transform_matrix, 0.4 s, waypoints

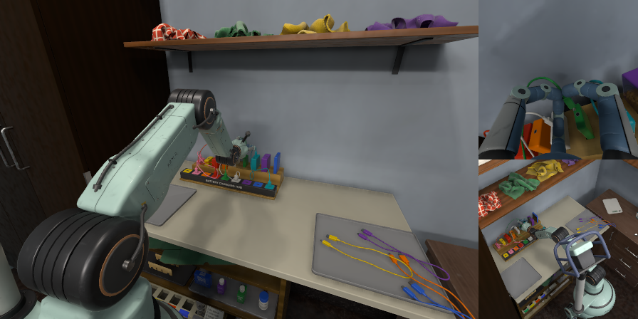R 834 79 177, 99 5 -14, -10 -51 -86, 3, tips 0 -2 132, 13 7 132, -11 7 131. Base. Camera -149 -291 551, 85 35 -40, 38 -93 0
matrix: 0.119 -0.097 0.988 0.834 -0.860 -0.508 0.053 0.079 0.497 -0.856 -0.144 0.177; gripper: 0.003; thumb: 0.000 -0.002 0.132; index: 0.013 0.007 0.132; middle: -0.011 0.007 0.131
base: 0.000 0.000 0.000

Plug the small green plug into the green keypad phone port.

matrix: 0.118 -0.098 0.988 0.831 -0.859 -0.510 0.051 0.077 0.499 -0.855 -0.144 0.169; gripper: 0.000; thumb: 0.000 0.001 0.130; index: 0.009 0.004 0.130; middle: -0.009 0.006 0.130
